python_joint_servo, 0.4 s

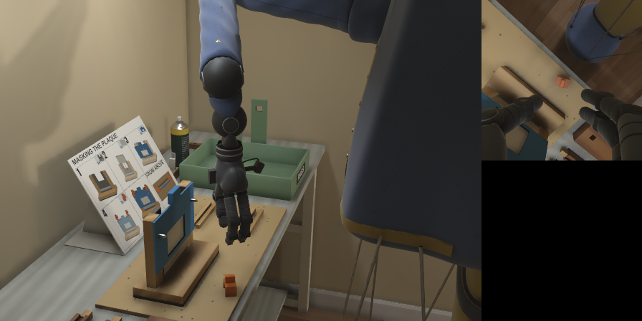R joints 100 15 -115 135 -67 -8 74, 448 5 190, 0 0 -100, -67 74 0, 57, tips 0 -41 176, 15 39 178, -15 39 178. Torso joints 853. Camera 1 1133 843, 32 -87 -37, -94 -35 1
arm.servo_j([1.743, 0.255, -2.006, 2.352, -1.177, -0.147, 1.293])
arm.gripper.move(0.057)
arm.move_thumb(0.000, -0.041, 0.176)
arm.move_index(0.015, 0.039, 0.178)
arm.move_middle(-0.015, 0.039, 0.178)
torso.move(0.853)

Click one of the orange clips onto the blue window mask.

arm.servo_j([1.632, 0.240, -2.071, 2.287, -1.159, -0.268, 1.455])
arm.gripper.move(0.058)
arm.move_thumb(0.000, -0.040, 0.176)
arm.move_index(0.015, 0.040, 0.178)
torso.move(0.854)
